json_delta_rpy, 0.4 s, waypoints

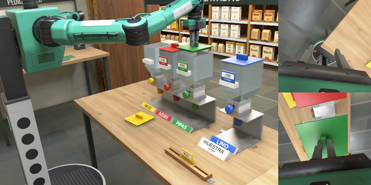R 680 -519 438, 0 1 -100, 100 -1 0, 13. L 424 359 361, 0 1 -100, 46 -89 -1, 60. Base. Camera -245 -1495 710, 48 80 -36, 84 -54 -8

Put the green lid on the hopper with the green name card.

{"right": {"position": {"x": 3.7, "y": -0.6, "z": -0.6}, "grip": 0.00}, "left": {"position": {"x": 0.2, "y": 0.8, "z": -0.3}}}
